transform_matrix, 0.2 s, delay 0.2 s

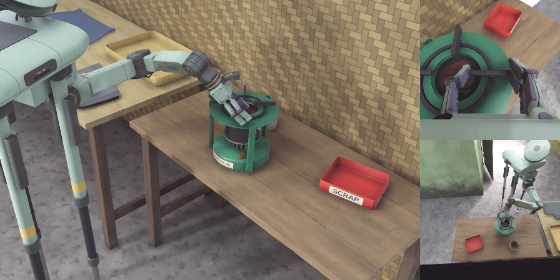R 498 -577 979, 26 -64 -72, -92 -38 0, 78. Base. Camera -887 -1108 1901, 74 35 -58, 44 -90 2
matrix: 0.274 -0.925 0.264 0.498 -0.670 -0.380 -0.638 -0.577 0.690 -0.002 -0.723 0.979; gripper: 0.078
base: 0.000 0.000 0.000

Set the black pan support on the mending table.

matrix: 0.280 -0.922 0.269 0.499 -0.667 -0.388 -0.636 -0.575 0.690 -0.002 -0.723 0.994; gripper: 0.067
